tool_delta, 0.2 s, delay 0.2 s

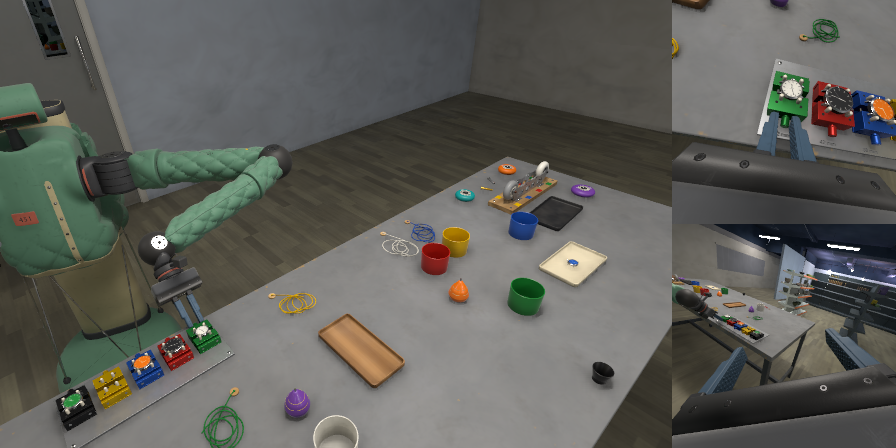R -1055 473 556, 94 7 -33, -27 -44 -86, 110. L -377 739 726, 48 66 -58, -76 0 -64, 17. Base. Camera 768, -2 54 84, 100 4 0

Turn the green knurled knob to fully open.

R500500500500500500500 L503498496500500500499 B500500500
